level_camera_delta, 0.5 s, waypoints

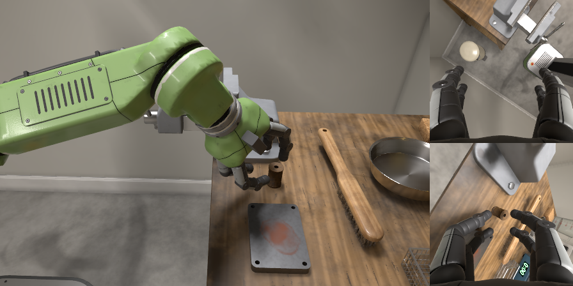R 84 364 453, 48 79 39, 61 -62 49, 32, tips 18 -24 146, 18 24 147, -18 23 147, -18 -23 147. L -38 160 824, 12 98 -17, -83 1 -55, 126, tips 18 74 147, 18 -74 147, -18 -74 147, -18 74 147. Camera 1330, 1 59 81, 100 -1 0

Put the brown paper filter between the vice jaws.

R523536518500500500501t500500500i500500500m500500500r500500500 L500500500500500500500
